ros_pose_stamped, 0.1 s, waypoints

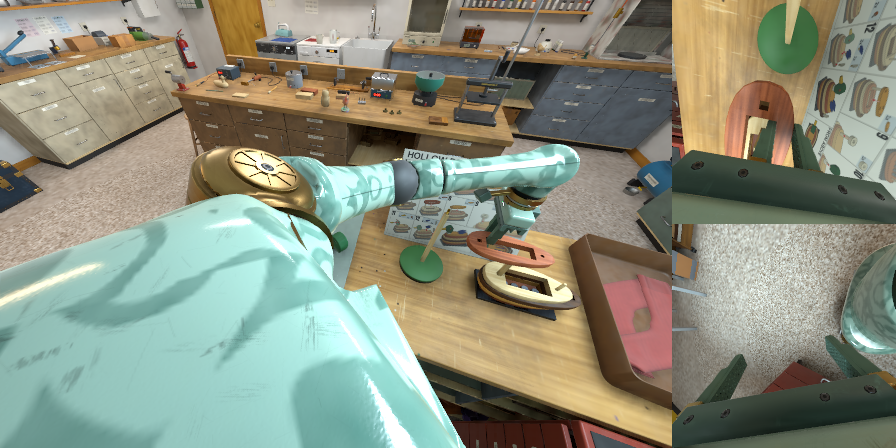R 16 -340 734, -37 -26 -89, 9 94 -31, 110. L 568 271 1025, 0 0 -100, 64 77 0, 22. Base. Head 69 48. Camera 62 73 1482, 24 62 -75, 93 -36 0
right_pose: {position: {x: 0.0158, y: -0.3403, z: 0.7345}, orientation: {x: -0.075, y: -0.970, z: 0.148, w: 0.180}}
right_gripper: {position: 0.1100}
left_pose: {position: {x: 0.5676, y: 0.2709, z: 1.0252}, orientation: {x: -0.343, y: -0.940, z: 0.000, w: 0.002}}
left_gripper: {position: 0.0221}
base: {forward: 0.0000, left: 0.0000, turn_left: 0.000}
head: {pan: 1.207, tilt: 0.845}

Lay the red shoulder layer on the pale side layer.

right_pose: {position: {x: 0.0157, y: -0.3404, z: 0.7341}, orientation: {x: -0.076, y: -0.970, z: 0.146, w: 0.177}}
left_pose: {position: {x: 0.5680, y: 0.2713, z: 1.0255}, orientation: {x: -0.341, y: -0.940, z: 0.000, w: 0.001}}
left_gripper: {position: 0.0003}
base: {forward: 0.0080, left: -0.0075, turn_left: 0.000}
head: {pan: 1.196, tilt: 0.847}
